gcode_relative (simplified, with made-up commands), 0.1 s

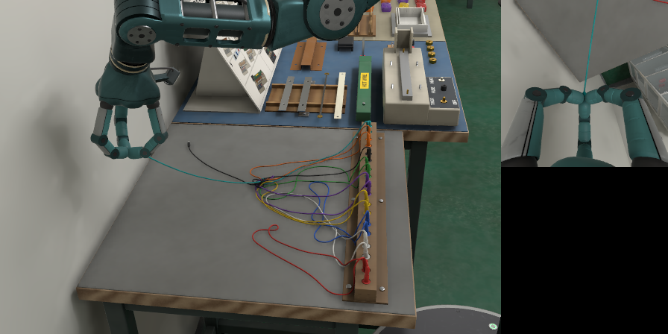R 642 214 185, 12 21 -97, -52 85 12, 2, tips 0 -10 136, 9 5 136, -7 4 135. Base. Camera 290 979 677, 17 -82 -54, -99 -16 -6

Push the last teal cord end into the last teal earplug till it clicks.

G91 G1 X0.0 Y-0.5 Z8.5 A0.0 B0.0 C0.0 S0.0
